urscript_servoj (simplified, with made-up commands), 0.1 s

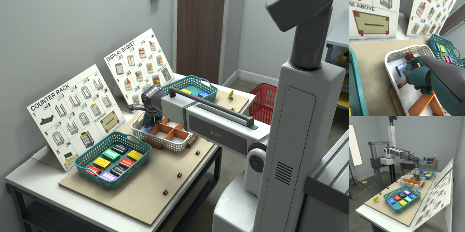R joints 8 82 115 -18 -63 46, 687 -121 57, -14 16 -98, 65 -73 -21, 0, tips 32 78 95, 29 110 115, 5 29 74, -8 26 68, -19 29 65. Torso joints 704. Base. Camera -341 934 1139, 53 -63 -56, -76 -65 1
servoj([0.1401, 1.4231, 0.115, -0.3078, -1.1059, 0.7956])
rq_move(255)
set_thumb([0.032, 0.078, 0.095])
set_index([0.029, 0.110, 0.115])
set_middle([0.005, 0.029, 0.074])
set_ring([-0.008, 0.026, 0.068])
set_little([-0.019, 0.029, 0.065])
set_torso([0.704])
set_base([0.000, 0.000, 0.0000])

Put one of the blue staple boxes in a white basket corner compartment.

servoj([0.1395, 1.4061, 0.115, -0.3110, -1.0882, 0.8029])
set_thumb([0.033, 0.078, 0.094])
set_index([0.029, 0.110, 0.116])
set_ring([-0.008, 0.026, 0.069])
set_little([-0.018, 0.029, 0.065])
